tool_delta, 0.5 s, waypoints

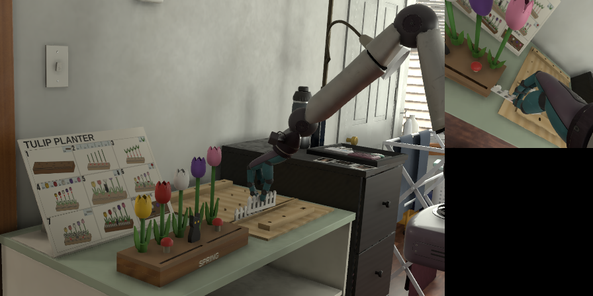R 121 374 1387, 3 100 -7, -81 6 58, 0, tips 15 40 124, 23 54 125, 6 55 125, -10 43 56, -22 42 51. Base. Camera 495, 1 17 98, 100 -5 0

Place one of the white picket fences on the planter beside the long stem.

R639504511501502499500t502516494i498491496m499493497r500500500l500500500 B500500500
